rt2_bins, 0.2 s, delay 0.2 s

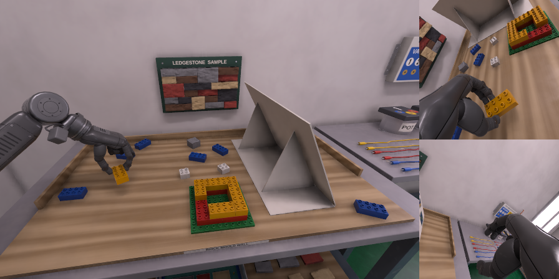R 447 -369 359, 49 -18 -85, 80 -30 52, 50, tips 15 14 124, 24 79 125, 7 79 125, -10 40 66, -22 39 59. L 598 292 96, 0 1 -100, -57 82 1, 27, tips 16 -24 124, 23 -66 125, 7 -65 125, -10 -41 59, -21 -40 54. Base. Camera 176 4 426, 88 4 -48, 4 -100 -1

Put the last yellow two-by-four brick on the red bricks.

0 128 128 128 128 128 128 122 128 128 128 128 128 128 128 128 128 128 128 128 128 128 128 115 88 129 127 128 107 224 128 128 128 128 128 128 128 128 128 128 127 127 128 127 127 128 128 128
